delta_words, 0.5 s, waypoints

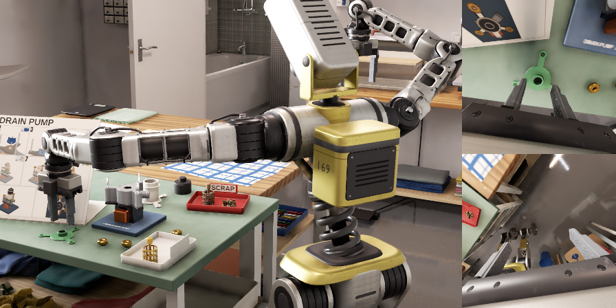R 378 345 2028, 0 100 0, 88 0 48, 110. L -440 652 1672, 1 100 0, 87 -1 -50, 46. Base. Camera 704, 0 27 96, 100 0 0

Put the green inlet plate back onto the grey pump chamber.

R right 0 L left 2 down 34 near 1 ccw 3 B500500500
